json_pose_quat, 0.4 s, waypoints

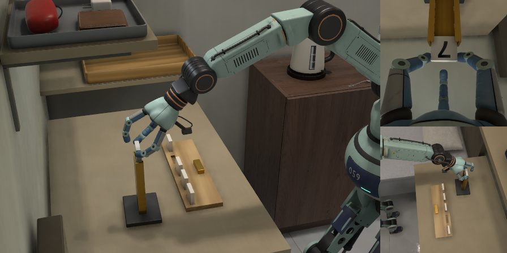R 767 -124 1051, 68 -17 -71, 56 75 35, 44, tips 0 -34 147, 30 18 147, -17 10 143. Camera 1110 960 1729, -37 -79 -49, -90 43 -1
{"arm": {"position": [0.767, -0.124, 1.051], "rotation": [0.375, 0.347, 0.858, 0.050], "gripper": 0.044, "thumb": [0.000, -0.034, 0.147], "index": [0.030, 0.018, 0.147], "middle": [-0.017, 0.010, 0.143]}}

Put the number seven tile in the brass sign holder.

{"arm": {"position": [0.766, -0.124, 1.040], "rotation": [0.374, 0.347, 0.859, 0.050], "gripper": 0.029, "thumb": [0.000, -0.024, 0.144], "index": [0.020, 0.005, 0.143], "middle": [-0.018, 0.010, 0.143]}}
